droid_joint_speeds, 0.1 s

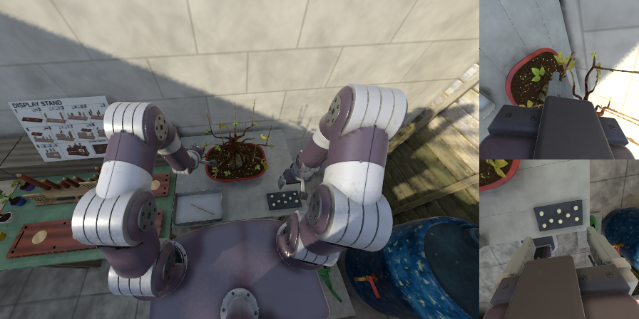R joints 21 2 44 123 -7 3 -14, 303 -286 209, 13 -5 -99, -1 -100 5, 94. L joints -11 25 35 111 -3 -38 70, 514 91 229, 72 -16 -68, 53 -49 69, 2. Torso joints 805. Base. Camera 11 -19 888, 55 -8 -83, -15 -99 0

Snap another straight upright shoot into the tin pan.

[0.04, 0.00, -0.06, 0.11, 0.08, -0.07, -0.12, 0.00, -0.12, -0.31, 0.10, 0.47, 0.07, 0.14, 0.21, 1.00, 0.000, 0.003, -0.001, 0.00]
